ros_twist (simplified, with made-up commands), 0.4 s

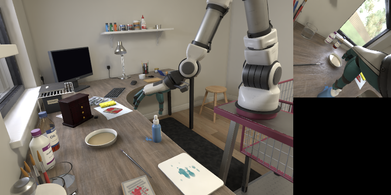R 740 -256 938, 15 -29 -95, 83 -49 28, 90, tips 15 -6 124, 21 100 125, 4 99 125, -12 100 122. Camera 1022 366 1224, -39 -86 -32, -90 43 -7

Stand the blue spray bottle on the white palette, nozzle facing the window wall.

twist: {linear: {x: -0.083, y: 0.013, z: -0.010}, angular: {x: 0.41, y: -0.73, z: -1.42}}
gripper: {position: 0.090}
thumb: {thumb_x: 0.000, thumb_y: 0.000, thumb_z: 0.000}
index: {index_x: 0.000, index_y: 0.000, index_z: 0.000}
middle: {middle_x: 0.000, middle_y: 0.000, middle_z: 0.000}
ring: {ring_x: 0.000, ring_y: 0.000, ring_z: 0.000}
